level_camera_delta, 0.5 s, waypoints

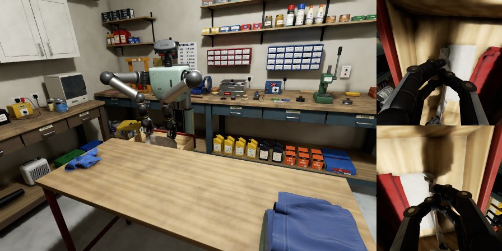R -355 638 1455, 6 99 14, 40 -15 90, 0, tips 0 -6 145, 23 -2 144, 0 11 148, -23 -4 144. L -161 635 1370, 6 99 14, -41 15 -90, 0, tips 0 7 144, 23 3 143, 0 -10 147, -23 5 143. Base. Camera 1463, -2 37 93, 100 5 0

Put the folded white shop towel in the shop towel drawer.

R493531488503500499500t500513493i500499500m500488496r500500499 L496531493503500499500t500490494i500500500m500511496r500501499 B500500500
